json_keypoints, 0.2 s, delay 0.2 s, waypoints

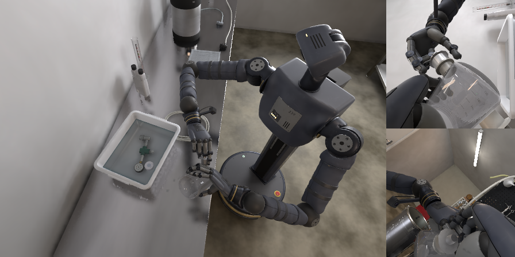R 514 -36 1191, 38 59 -71, 5 76 65, 39, tips 15 10 124, 15 84 126, 6 44 74, -10 40 66, -22 39 60. L 594 11 1163, 81 -47 -34, 26 81 -52, 73, tips 16 -2 124, 21 -88 125, 4 -90 125, -13 -92 121, -27 -89 109. Camera 762 238 1945, -32 -45 -83, -82 57 1
{"right": {"points": [468.5, -106.9, 1276.2, 512.6, -58.2, 1171.6, 515.5, -13.8, 1210.0], "thumb": [15.0, 10.2, 124.4], "index": [15.1, 84.1, 125.7], "middle": [6.0, 43.8, 74.0], "ring": [-10.0, 40.2, 66.0], "little": [-21.6, 38.8, 59.8]}, "left": {"points": [496.7, 68.2, 1203.2, 606.4, 49.0, 1138.7, 582.2, -26.6, 1186.8], "thumb": [16.3, -1.7, 123.9], "index": [21.1, -88.3, 125.0], "middle": [3.9, -90.5, 125.2], "ring": [-12.6, -91.7, 121.4], "little": [-27.3, -89.3, 109.2]}}

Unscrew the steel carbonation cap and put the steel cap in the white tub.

{"right": {"points": [467.0, -106.9, 1276.2, 511.6, -53.9, 1175.4, 513.9, -18.2, 1206.3], "thumb": [15.0, 16.1, 123.9], "index": [15.1, 78.8, 125.7], "middle": [6.0, 43.8, 73.0], "ring": [-10.1, 40.2, 65.8], "little": [-20.8, 38.9, 58.3]}, "left": {"points": [495.2, 68.5, 1204.4, 602.8, 43.3, 1143.7, 583.0, -19.8, 1184.2], "thumb": [16.6, -37.0, 120.9], "index": [20.1, -71.5, 124.4], "middle": [4.1, -81.4, 124.3], "ring": [-12.5, -87.2, 121.7], "little": [-27.2, -88.7, 109.7]}}
